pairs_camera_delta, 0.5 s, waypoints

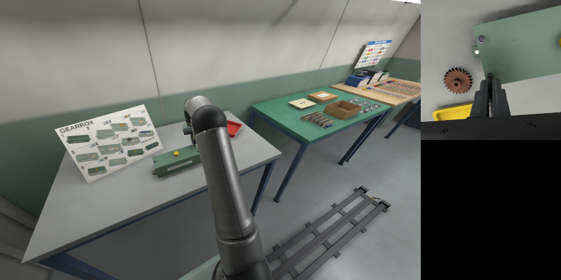R -96 8 866, 0 79 62, -94 20 -26, 4. Base. Camera 651, 0 -78 -62

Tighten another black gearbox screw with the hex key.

position x=+6 y=+1 z=+0 rotation rx=-0.2 ry=+46.9 rz=+36.6 grip=-4 | base forward=+0 left=+0 turn_left=+0.0
